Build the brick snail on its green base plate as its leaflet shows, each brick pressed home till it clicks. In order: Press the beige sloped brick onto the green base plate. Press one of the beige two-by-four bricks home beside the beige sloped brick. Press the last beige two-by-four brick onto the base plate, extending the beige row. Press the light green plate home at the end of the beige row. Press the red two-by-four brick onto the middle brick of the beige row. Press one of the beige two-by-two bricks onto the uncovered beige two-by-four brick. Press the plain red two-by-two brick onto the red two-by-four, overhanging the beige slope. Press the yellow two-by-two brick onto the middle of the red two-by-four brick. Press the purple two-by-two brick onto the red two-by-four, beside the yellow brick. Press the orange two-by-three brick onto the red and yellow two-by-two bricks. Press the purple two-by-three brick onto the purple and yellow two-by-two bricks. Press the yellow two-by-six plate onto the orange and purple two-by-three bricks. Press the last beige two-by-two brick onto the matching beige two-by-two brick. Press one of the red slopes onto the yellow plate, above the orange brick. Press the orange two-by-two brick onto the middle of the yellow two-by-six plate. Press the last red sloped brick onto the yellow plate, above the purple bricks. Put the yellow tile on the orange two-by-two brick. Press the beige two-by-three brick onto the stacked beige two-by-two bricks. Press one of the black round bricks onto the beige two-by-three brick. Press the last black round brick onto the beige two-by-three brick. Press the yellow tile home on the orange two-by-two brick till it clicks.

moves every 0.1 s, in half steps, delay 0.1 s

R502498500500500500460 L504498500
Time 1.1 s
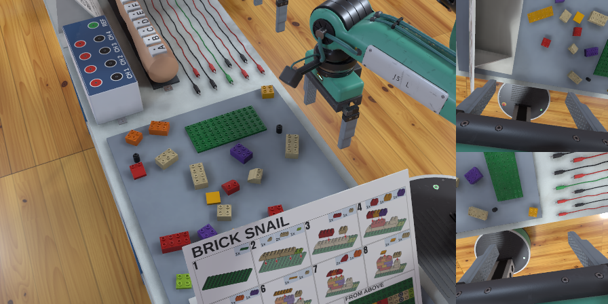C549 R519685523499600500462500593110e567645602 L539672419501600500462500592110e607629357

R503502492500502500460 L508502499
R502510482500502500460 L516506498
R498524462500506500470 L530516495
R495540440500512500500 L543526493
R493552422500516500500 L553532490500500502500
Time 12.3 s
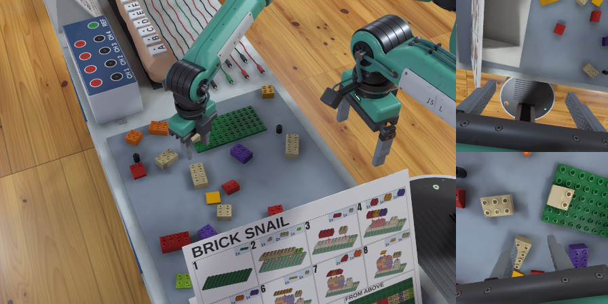C549 R474737462500600500577500564049e531656530 L555682417500600500462500592110e615632346

R505496455502564502500
R504496463500546500500
R503498475498528500500
hold
R502498500500504500500
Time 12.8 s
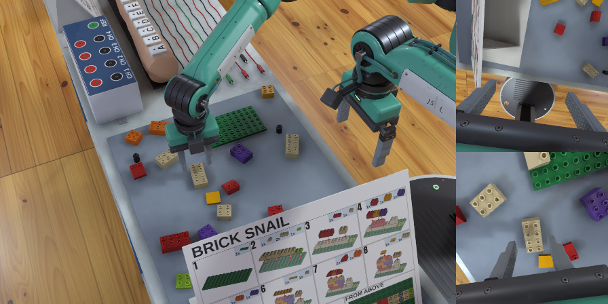C549 R474736452500600500597500524049e532656521 L555682416500600500462500592110e615632346

hold
hold
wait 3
R502500502
hold
R502498502
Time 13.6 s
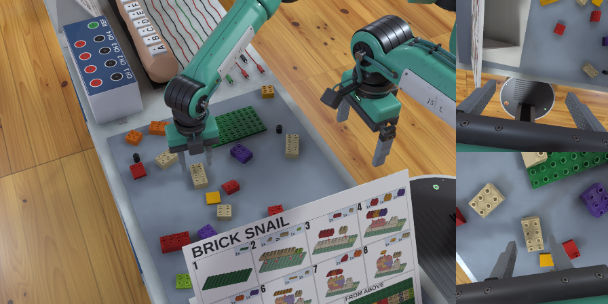C549 R474737452500600500597500523049e532657521 L555682417500600500462500592110e615632346

Re501498490
hold
R504500500
R504504500
R504512500
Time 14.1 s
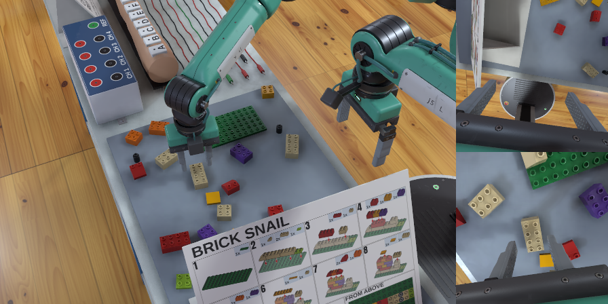C549 R474737452500600500597500523049e532656521 L555682417500600500462500592110e615632346

R504522502
R506530501
R504530500
R504524500
R502516502
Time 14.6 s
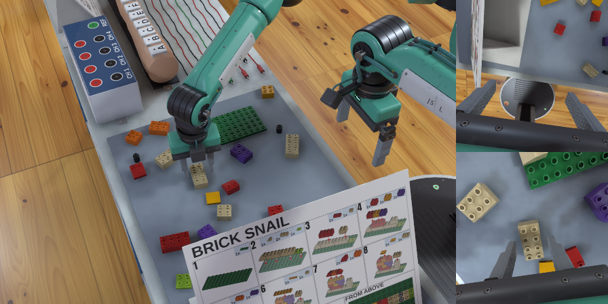C549 R475744452500600500597499523049e531660520 L555682417500600500462500592110e615632346

R502508502500500502460
R502500500500500502460
R502498500500500500460
R502498500500500500490
R502490500500500500490
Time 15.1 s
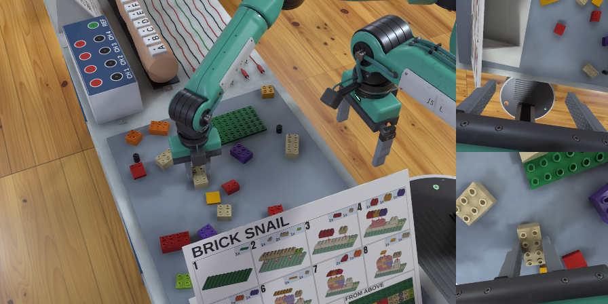C549 R475746452500600501597500523031e531661520 L555682417500600500462500592110e615632346

R502476502500500500490
R505460509500512500500
R509446525500534500500
R511450543500554500500
R515470561500568500500
